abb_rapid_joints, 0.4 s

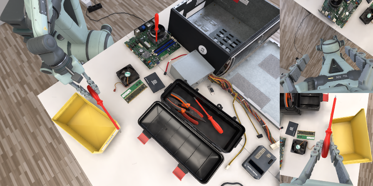R joints 154 -10 110 118 52 54 -42, 370 -525 185, 32 -18 -93, -75 -65 -13, 23. L joints 143 24 -94 96 -40 101 -104, 372 23 326, 0 0 -100, 0 -100 0, 116. Torso joints 211. Camera 610 -748 764, -8 37 -92, 99 9 -5
T_ROB_R: MoveAbsJ [154.3,-10.4,110.2,118.4,51.5,53.6,-42.1], vmax, fine, tool0;
T_ROB_R: g_MoveTo 22.8;
T_ROB_L: MoveAbsJ [142.5,24.2,-94.1,96.3,-39.9,101.4,-104.3], vmax, fine, tool0;
T_ROB_L: g_MoveTo 116.0;
Set_torso [211.2];

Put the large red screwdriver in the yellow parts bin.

T_ROB_R: MoveAbsJ [154.1,-5.9,99.9,120.4,51.9,54.6,-49.4], vmax, fine, tool0;
T_ROB_R: g_MoveTo 0.1;
T_ROB_L: MoveAbsJ [142.6,24.1,-94.1,96.2,-39.9,101.5,-104.3], vmax, fine, tool0;
